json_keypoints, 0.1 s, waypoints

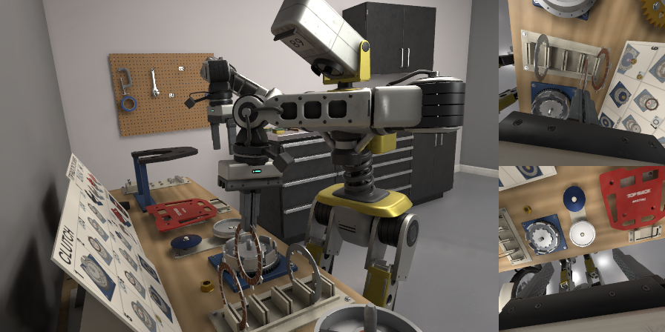R 342 -200 274, 0 0 -100, -25 -97 -1, 110. L 519 96 179, 10 -5 -99, 96 -27 11, 2. Base. Camera 881 531 416, -64 -74 -22, -75 66 -7
{"right": {"points": [342.0, -200.5, 394.4, 358.9, -137.0, 274.8, 326.0, -262.8, 274.1]}, "left": {"points": [507.3, 101.7, 298.7, 529.4, 93.1, 180.6, 508.3, 99.2, 178.3]}, "base": [0.0, 0.0, 0.000]}

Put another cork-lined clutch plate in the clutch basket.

{"right": {"points": [342.0, -199.7, 395.2, 358.8, -136.2, 275.6, 325.9, -262.0, 274.9]}, "left": {"points": [472.3, 72.9, 313.1, 508.8, 55.1, 199.7, 490.0, 61.3, 194.5]}, "base": [0.2, 0.1, 0.000]}
